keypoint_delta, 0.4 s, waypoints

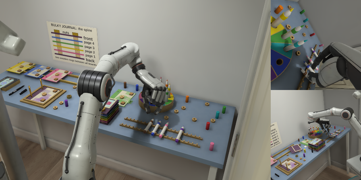R 74 735 1026, -11 90 -43, 91 -7 -40, 1, tips 29 48 177, 30 84 178, 8 57 90, -14 54 84, -31 53 78. Base. Camera 811, 0 52 86, 100 0 0

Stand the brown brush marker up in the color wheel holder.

R503550503501495489493496493t501500500i500500500m500499501r500500500l501500500 B500500500
